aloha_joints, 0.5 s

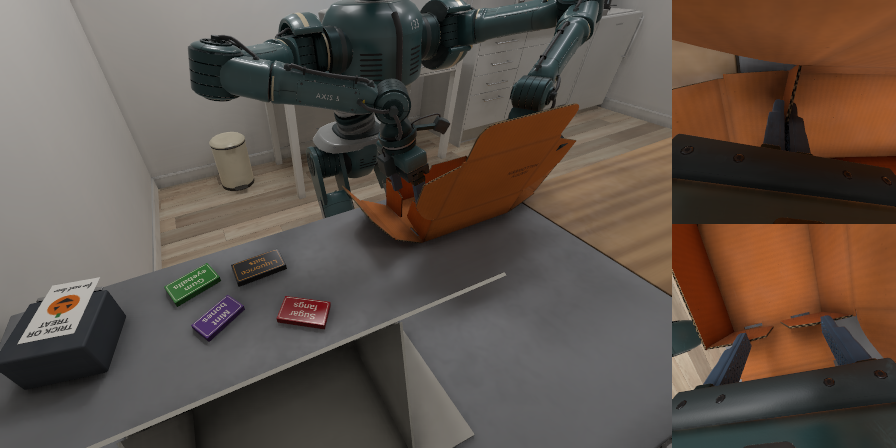R joints 103 47 -109 114 99 -64 -25, 424 -134 89, 5 24 -97, 100 -3 4, 83. L joints 107 31 -120 103 98 -62 55, 457 113 51, 6 -6 -100, -21 -98 5, 2. Torso joints 378. Base. Camera 903 -503 489, -72 30 -63, 42 91 -5
[1.867, 0.535, -2.093, 1.801, 1.717, -1.082, 0.965, 0.02, 1.804, 0.819, -1.897, 1.983, 1.726, -1.124, -0.439, 0.75, 0.378, 0.000, 0.000, 0.000]

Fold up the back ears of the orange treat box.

[1.873, 0.548, -2.091, 1.806, 1.720, -1.088, 0.955, 0.24, 1.796, 0.815, -1.904, 1.984, 1.720, -1.119, -0.435, 0.76, 0.377, 0.000, 0.000, 0.001]
